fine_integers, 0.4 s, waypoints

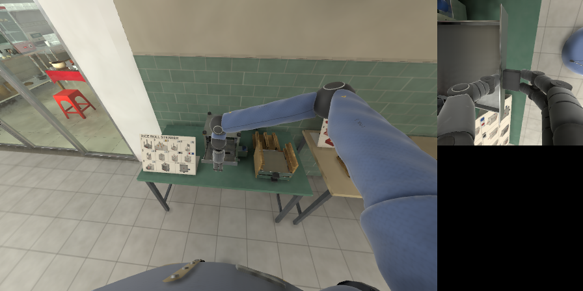R 719 58 207, 22 1 -98, -98 1 -22, 35, tips 0 -28 176, 15 29 177, -15 29 178. Base. Camera 140 4 971, 70 7 -72, 10 -100 0
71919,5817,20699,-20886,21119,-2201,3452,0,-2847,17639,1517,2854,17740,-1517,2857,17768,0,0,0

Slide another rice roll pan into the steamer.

81031,5777,20315,-20784,21021,-2329,1951,0,176,16365,1517,577,16965,-1517,410,16902,2,0,-2
